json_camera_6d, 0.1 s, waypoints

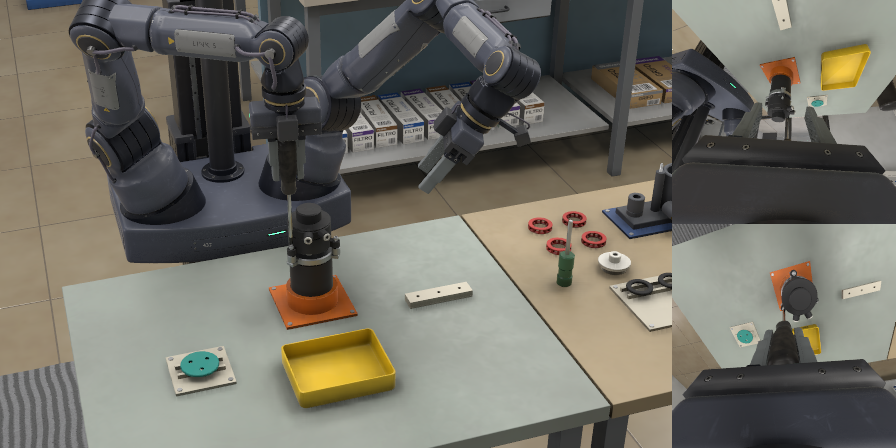R -79 -87 1795, 2 85 52, 99 -9 11, 29. L 151 -82 1817, -56 69 46, -5 52 -85, 61. Base. Camera 1146, -2 -85 -52
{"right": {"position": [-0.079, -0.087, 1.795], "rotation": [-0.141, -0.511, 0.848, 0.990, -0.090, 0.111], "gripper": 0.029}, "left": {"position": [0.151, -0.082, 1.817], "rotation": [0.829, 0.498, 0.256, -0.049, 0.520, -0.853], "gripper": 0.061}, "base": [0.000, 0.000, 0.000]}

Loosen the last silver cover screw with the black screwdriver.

{"right": {"position": [-0.079, -0.084, 1.797], "rotation": [0.128, -0.517, 0.847, 0.992, 0.051, -0.119], "gripper": 0.019}, "left": {"position": [0.151, -0.082, 1.817], "rotation": [0.829, 0.498, 0.256, -0.049, 0.520, -0.853], "gripper": 0.061}, "base": [-0.001, 0.000, 0.000]}
